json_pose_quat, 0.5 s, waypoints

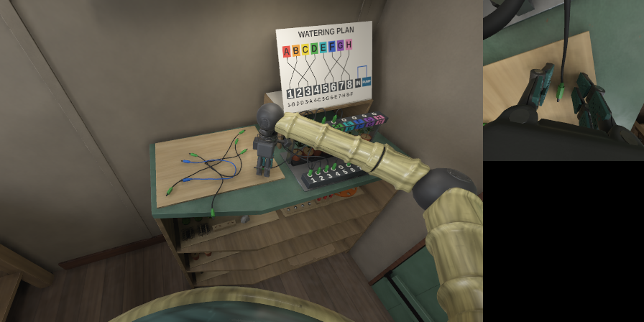R 730 42 908, 0 0 -100, -100 10 0, 44. Base. Camera 131 15 1520, 70 14 -70, 20 -98 0
{"arm": {"position": [0.730, 0.042, 0.908], "rotation": [0.001, 0.672, -0.740, -0.001], "gripper": 0.044}, "base": [0.000, 0.000, 0.000]}

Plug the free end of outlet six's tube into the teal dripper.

{"arm": {"position": [0.729, 0.042, 0.905], "rotation": [0.001, 0.673, -0.740, 0.000], "gripper": 0.034}}
